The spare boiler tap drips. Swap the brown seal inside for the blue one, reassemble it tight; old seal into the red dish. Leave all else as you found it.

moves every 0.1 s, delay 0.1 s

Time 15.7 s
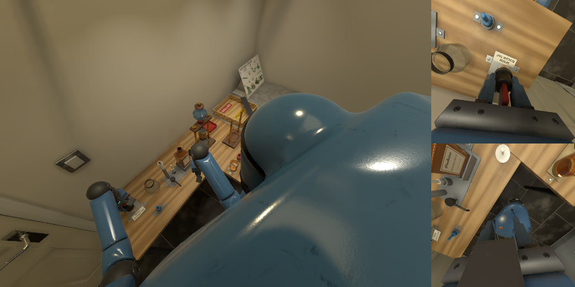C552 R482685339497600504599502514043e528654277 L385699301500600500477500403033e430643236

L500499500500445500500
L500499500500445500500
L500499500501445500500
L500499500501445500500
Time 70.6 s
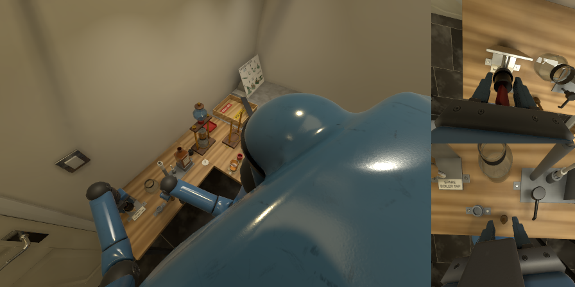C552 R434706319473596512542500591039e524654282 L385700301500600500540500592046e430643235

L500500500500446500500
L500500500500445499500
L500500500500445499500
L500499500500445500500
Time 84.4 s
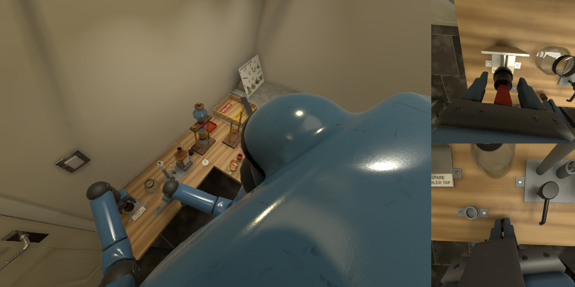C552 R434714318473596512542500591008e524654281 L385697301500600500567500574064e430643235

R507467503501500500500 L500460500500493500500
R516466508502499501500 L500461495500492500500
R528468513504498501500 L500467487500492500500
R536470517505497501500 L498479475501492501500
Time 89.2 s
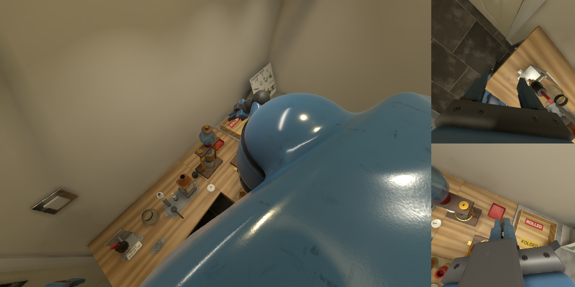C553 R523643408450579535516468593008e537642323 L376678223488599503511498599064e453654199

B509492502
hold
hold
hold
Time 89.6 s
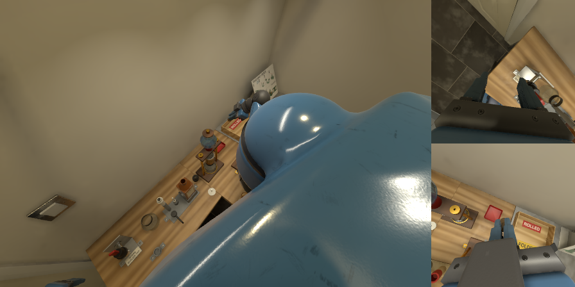C552 R523642408450579536516468593008e537642324 L376678223488599504511498599064e453654200

hold
hold
hold
hold
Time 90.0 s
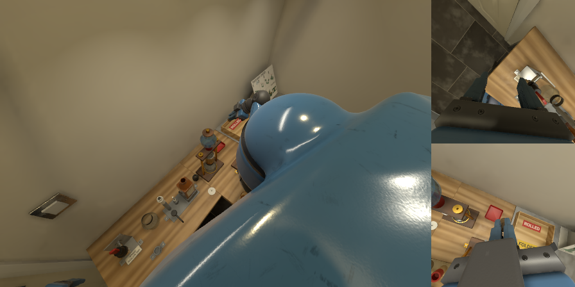C552 R523642408450579536516468593008e536642324 L376678224488599504511498599064e453654200

hold
hold
R499507503497499497500
R497518510493497493500
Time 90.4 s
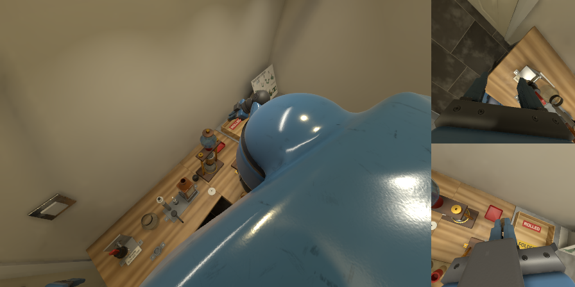C552 R522643409451580534515469594008e536642325 L376678224488599504511497599064e453654201

R495527515490496491500
R495533517489495490500
R494536515489495490500
R493537512490496492500
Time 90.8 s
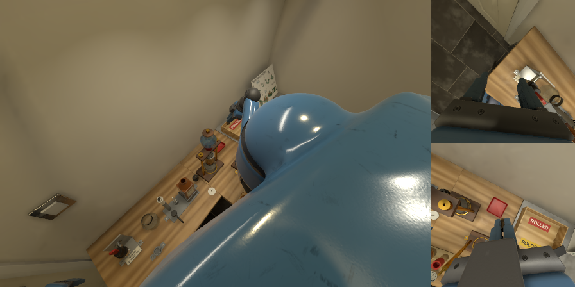C552 R520658415461591516504484599008e533636333 L376678223488599504511498599064e453654200

R493537508492497493500
R493536504494497495500
R493535502496498497500
R493536501497499498500
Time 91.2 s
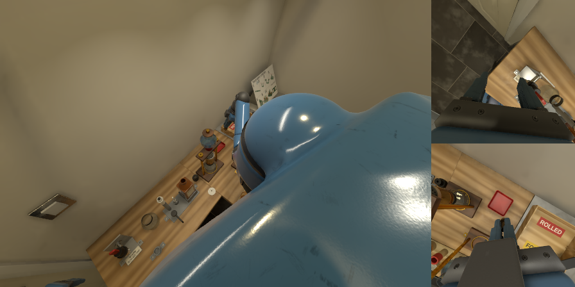C552 R517674418468594505499495600008e530634337 L376678224488599504511498599064e453654201

R492536500498499498500
R492535499499499499500
R492535498499499499500
R492535498499499499500
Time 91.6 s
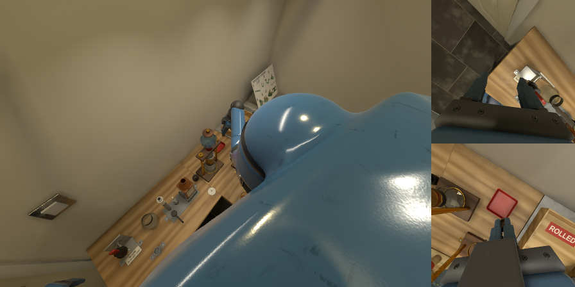C552 R513690418469595501497498600008e528634337 L376678224488599504511498599064e453654200

R492534498499499499500
R493533499
R494529499499499500500
R495522499
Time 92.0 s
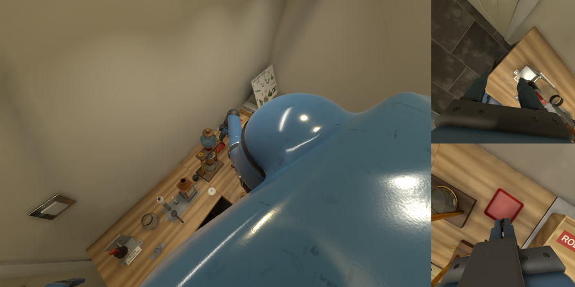C552 R510705417470595499496500600008e527632340 L376678224488599504511498599064e453654201

R497512499
R499503500500500499500
hold
hold
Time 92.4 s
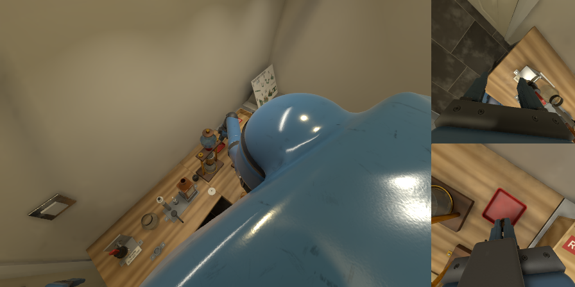C552 R509708417471596499495500600008e526631341 L376678224488599504511498599064e453654201

R500508500
R499516500
R499517501
R500514501
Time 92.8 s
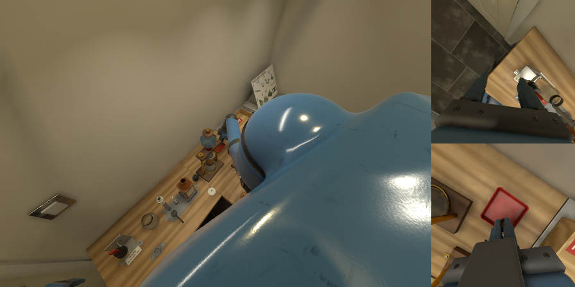C552 R509713417471596498495500600008e526628344 L376678224488599504511498599064e453654201

R500511500
R500508500
R500504500
hold
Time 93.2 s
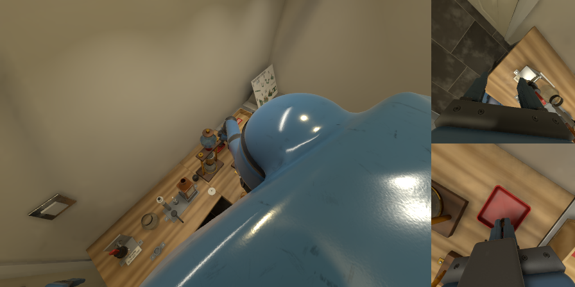C552 R509717417471596498495500600008e526626346 L376678224488599504511498599064e453654201

hold
hold
R500501500500500500526
hold
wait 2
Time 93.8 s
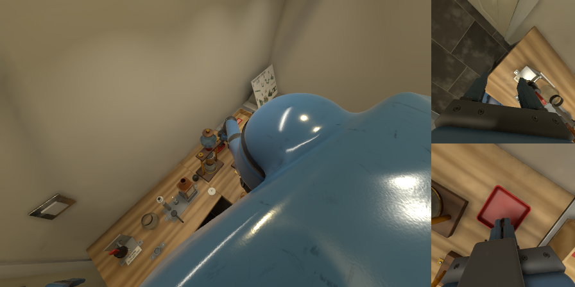C552 R509717418471596499496500600015e526625347 L376678224488599504511498599064e453654201

hold
R500499500
R500493500
R500482500
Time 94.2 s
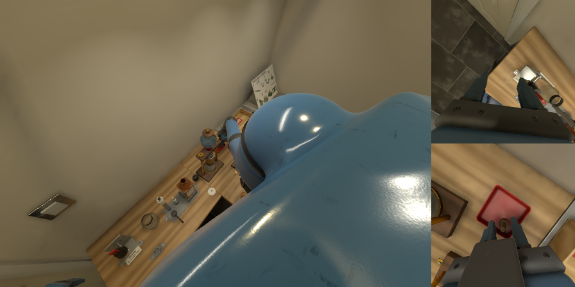C552 R509717417471596499496500600034e526625347 L376678224488599504511498599064e453654200

R500474499
R501470499
R504466500500500501500
R508462500501501501500
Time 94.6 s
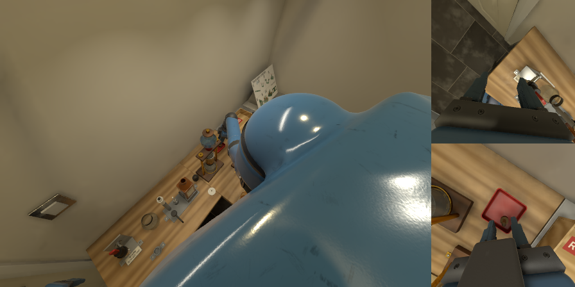C552 R509705418471596499496500600034e526632340 L376678224488599504511498599064e453654201

R511459500502501501500
R512458500502501501500
R511462501501501501500
R508471501501501501500
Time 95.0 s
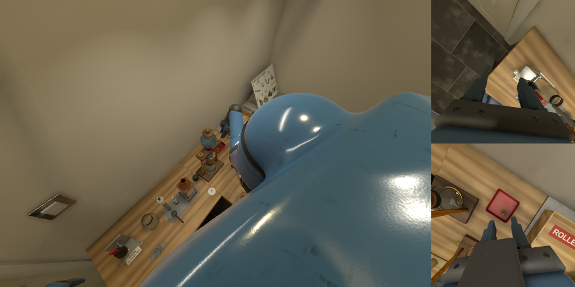C552 R514687418469595503497496600034e528635336 L376678224488599504511498599064e453654201

R505482501
R502493500
R500498500
hold
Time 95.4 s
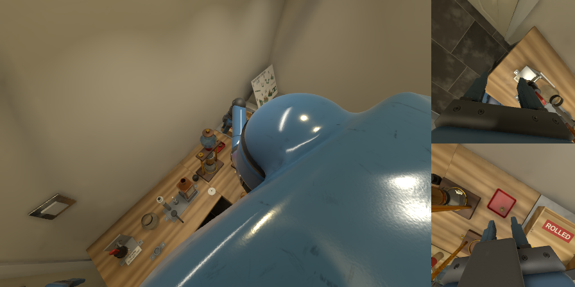C552 R516681418469595503498496600034e529634337 L376678224488599504511498599064e453654201

hold
hold
hold
hold
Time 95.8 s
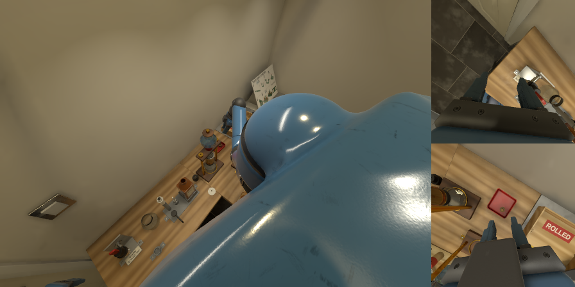C552 R515681418469595503498496600034e529634337 L376678224488599504511498599064e453654201

hold
hold
hold
hold
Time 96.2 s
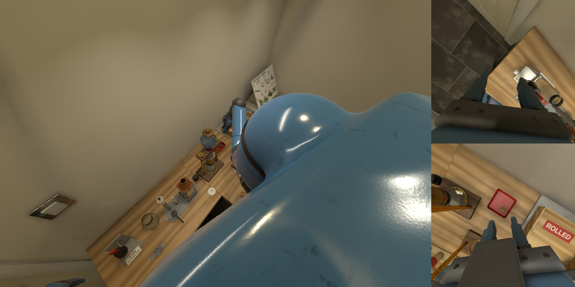C552 R515681418469595503498496600034e529634337 L376678224488599504511498599064e453654201

done
